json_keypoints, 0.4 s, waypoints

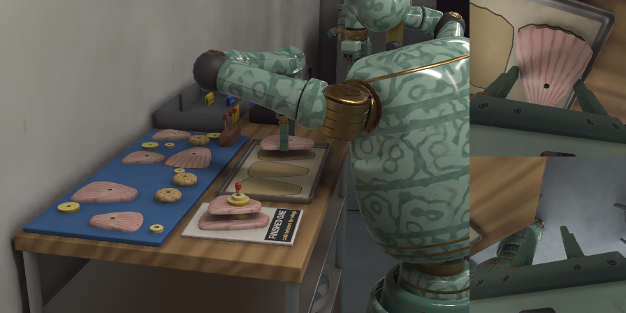R 450 -301 146, 0 0 -100, 20 -98 0, 44. L 434 36 43, 0 0 -100, 48 -87 0, 97. Base. Camera -657 1432 601, 64 -70 -32, -74 -67 -1
{"right": {"points": [450.0, -301.4, 266.4, 443.7, -269.7, 146.4, 456.4, -332.7, 146.3]}, "left": {"points": [434.2, 36.0, 162.8, 462.7, -15.4, 42.8, 405.8, 87.2, 42.7]}, "base": [0.0, 0.0, 0.000]}

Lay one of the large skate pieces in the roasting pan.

{"right": {"points": [450.2, -300.9, 266.5, 443.9, -269.2, 146.6, 456.6, -332.2, 146.5]}, "left": {"points": [434.1, 37.1, 136.2, 462.0, -13.1, 16.3, 406.6, 86.7, 16.0]}, "base": [-0.1, 0.1, 0.000]}
